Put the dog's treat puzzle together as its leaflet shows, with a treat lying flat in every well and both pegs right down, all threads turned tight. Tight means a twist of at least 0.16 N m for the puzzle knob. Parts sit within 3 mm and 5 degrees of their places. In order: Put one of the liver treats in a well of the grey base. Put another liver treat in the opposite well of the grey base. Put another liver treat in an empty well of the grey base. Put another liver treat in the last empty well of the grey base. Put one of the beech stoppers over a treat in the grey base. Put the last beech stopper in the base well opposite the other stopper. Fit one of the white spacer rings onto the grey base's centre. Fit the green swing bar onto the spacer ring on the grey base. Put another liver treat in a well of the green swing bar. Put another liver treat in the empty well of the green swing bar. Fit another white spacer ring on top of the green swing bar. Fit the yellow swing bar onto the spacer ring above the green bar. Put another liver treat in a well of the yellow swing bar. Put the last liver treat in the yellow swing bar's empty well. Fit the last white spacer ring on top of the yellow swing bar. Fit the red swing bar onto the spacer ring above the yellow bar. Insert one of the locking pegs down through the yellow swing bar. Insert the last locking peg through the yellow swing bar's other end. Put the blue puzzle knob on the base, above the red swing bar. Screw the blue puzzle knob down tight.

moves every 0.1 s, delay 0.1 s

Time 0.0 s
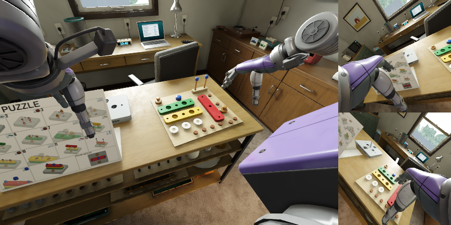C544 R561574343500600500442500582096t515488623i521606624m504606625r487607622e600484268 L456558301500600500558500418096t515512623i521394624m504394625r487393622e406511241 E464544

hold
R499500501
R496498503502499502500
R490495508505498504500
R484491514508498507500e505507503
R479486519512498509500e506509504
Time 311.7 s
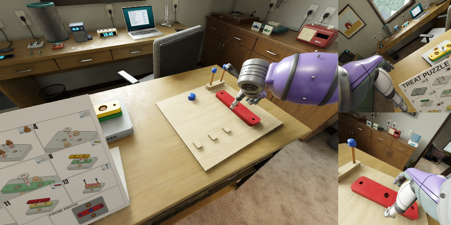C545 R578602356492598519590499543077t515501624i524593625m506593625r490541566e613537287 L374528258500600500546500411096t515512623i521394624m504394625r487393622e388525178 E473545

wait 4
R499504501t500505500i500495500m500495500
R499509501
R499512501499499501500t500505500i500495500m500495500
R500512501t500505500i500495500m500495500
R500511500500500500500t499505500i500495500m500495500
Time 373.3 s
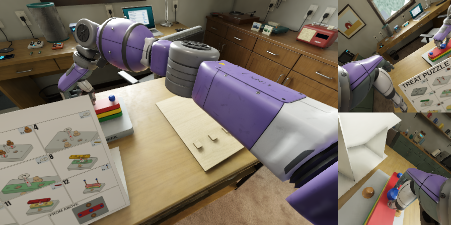C545 R430585337500600500409500458017t515524625i515570626m506543574r490540566e513540312 L374528259500600500546500411096t515512623i521394624m504394625r487393622e388526178 E473545

R501500500t500501500i500499500
Rt500510497i501487496m500500499r500500499
Rt502521493i503477492m500500497r500500497
R500500500t503528490i505470488
Rt503527491i505471490m500500497r500500497
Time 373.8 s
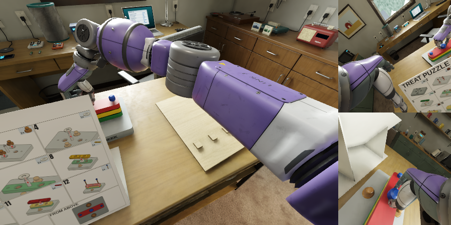C545 R430585337500600500409500458014t515526624i518568626m506543571r491540563e513540312 L374528259500600500546500411096t515512623i521394624m504394625r487393622e388526178 E473545

Ri502471489m500500497r500500497
Rt507526491m500500497
Rt509527491m500500497r500500497
hold
Rt511527490m500500497r500501497
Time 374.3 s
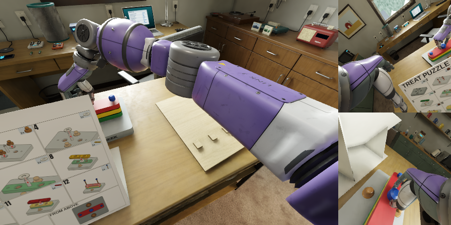C545 R430585337500600500409500458014t512526624i520567626m506543567r491540559e513540312 L374528259500600500546500411096t515512623i521394624m504394625r487393622e388526178 E473545

R501499500500511499500
R501499500500527499500m500500497e531495513
R501499499500536500500m500501498r499501499
R501500499500540501500
R501499498500540501500
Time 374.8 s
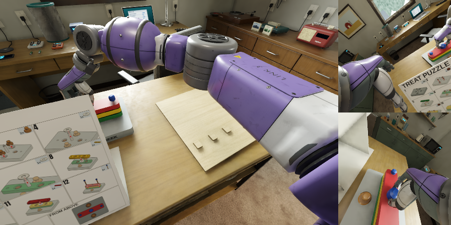C545 R430585337501600500400501504015t516526624i519568626m506544563r490542557e525536317 L374528258500600500546500411096t515512623i521394624m504394625r487393622e388526178 E473545

R501499498500540500500t506527491m500501499r500501499e508477502
R500500498500540500500
R500499498500540500500
R500499498500540500500
R500500498500539500500
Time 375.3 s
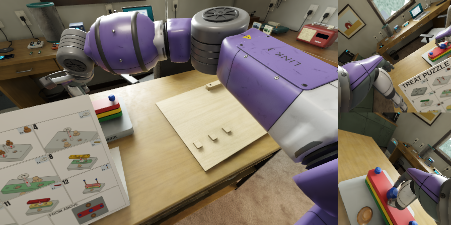C545 R430585337501600499429501570015t517526624i519568626m506545563r490543556e523528316 L374528258500600500546500411096t515512623i521394624m504394625r487393622e388525178 E473545

R499499498501530500500e480492491
R499499499501514500500
Rt506527490
hold
Rt506526491
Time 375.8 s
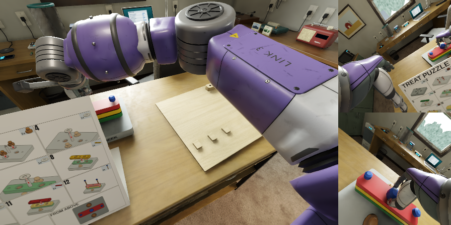C545 R430586337501600500451500587016t519526624i519568626m506545563r490543556e518527314 L374529259500600500546500411096t515512623i521394624m504394625r487393622e388526178 E473545

Rt502513497i499486496
Rt499500500i501500500
Rt499499500i501501500
Rt499499500i501501500
Rt500499500i500502500
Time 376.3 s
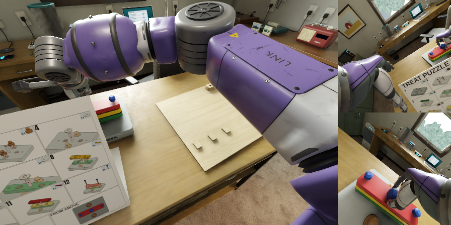C545 R430586337500600500451500587020t518523625i519571626m506545563r490543556e518527314 L374529259500600500546500411096t515512623i521394624m504394625r487393622e388526178 E473545

Rt500497500i500503500
Rt499493500i499507500m500499505r500498504
Rt498495500i497505500m500499506r500497506
Ri497502500m500500506r500498508
Rm500500506
Rt499500500i499499500m500499505r500500504
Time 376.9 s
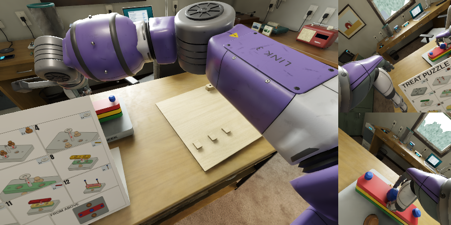C545 R430586337500600500451500587027t516518625i516576626m506544569r490540563e518527314 L374529259500600500546500411096t515512623i521394624m504394625r487393622e388526178 E473545

Rm500499504
hold
Rm500500501
hold
R500500500500487500500
R500500500499467500500
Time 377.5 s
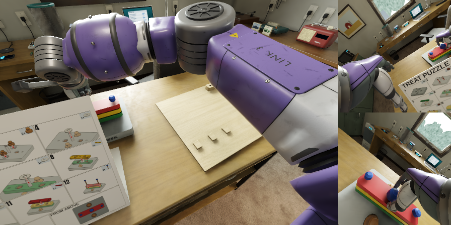C545 R430586337501600500449500586027t515518625i516575626m506543574r490540566e519527315 L374529259500600500546500411096t515512623i521394624m504394625r487393622e388526178 E473545

R501500500499456500500
R501500501500455501500
R500500501500457501500
R500500501500458500500
R500500501500459500500
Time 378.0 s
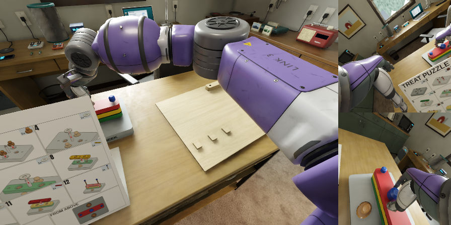C545 R430586337501600500403501525027t515518625i516575626m506543574r490540566e526535318 L374529259500600500546500411096t515512623i521394624m504394625r487393622e388526178 E473545

R500500500499457500500
R500500501500456500500
R499500500500468501500
R499500499500485501500
hold
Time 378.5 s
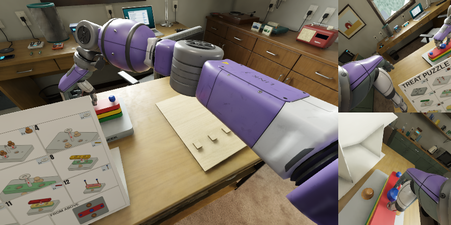C545 R430586337500600499409500459027t515518625i516575626m506543574r490540566e514540312 L374529259500600500546500411096t515512623i521394624m504394625r487393622e388526178 E473545

hold
hold
hold
Rt500504500i500494500
Rt500505500
Rt500505500i500493500
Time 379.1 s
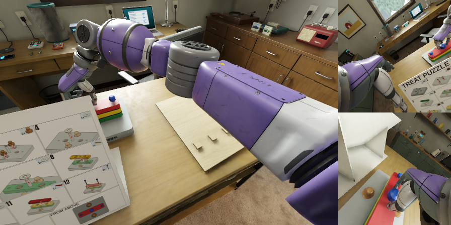C545 R430586337500600500409500458023t515520625i516573626m506543574r490540566e513540312 L374529259500600500546500411096t515512623i521394624m504394625r487393622e388526178 E473545

Rt500505500i500493499
Rt499505500i499498499
Rt500501500
Rt501508498i501489497
Rt502518495i503478494m500500497r500500497
Rt503527491i505469489
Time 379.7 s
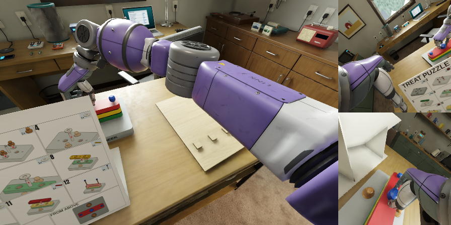C545 R430586337500600500409500458016t515525624i515569625m506543574r490540566e513540312 L374529259500600500546500411096t515512623i521394624m504394625r487393622e388526178 E473545

Rm500500497r500500497
Rt502527491m500500497r500500497
Rt506526491m500500497
Rt509526491m500500497r500500497
Rt512526491i494472488m500500497r500501497
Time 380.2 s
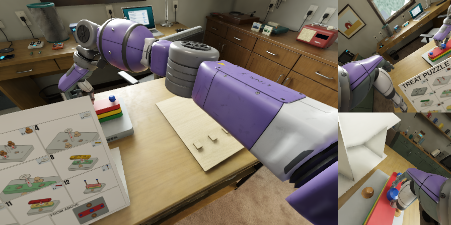C545 R430586337500600500409500459013t510527624i526566626m506544569r490540561e513540312 L374529259500600500546500411096t515512623i521394624m504394625r487393622e388526178 E473545

hold
R501500499500505499500t514527491i495471488m500500497r500501498
R501500499500520499500e524496512
R501500500500533500500t512528490i500471489m500501497r500501498
R502500499500539500500t503528490i505473490
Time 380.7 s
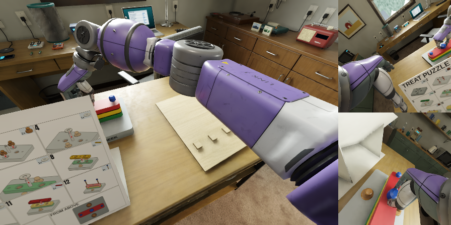C545 R430585337501600500403501477015t521526624i514567625m506544564r490542557e521537316 L374528258500600500546500411096t515512623i521394624m504394625r487393622e388526178 E473545

R502500498500540500500
R501500498500540501500t499526491r500501500e511477503
R501500498500540501500
R500500498499539500500t498526491i505472489r500501500
R500500498499540500500
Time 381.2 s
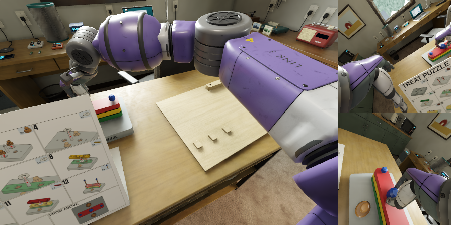C545 R430585337501600500416501555015t521526624i515568626m506545563r490543556e525528317 L374528258500600500546500411096t515512623i521394624m504394625r487393622e388526178 E473545

R500500498500539500500e479489492
R500500499501535500500 Le500500500
R500499499501521500500
Rt499525491i505471489
hold
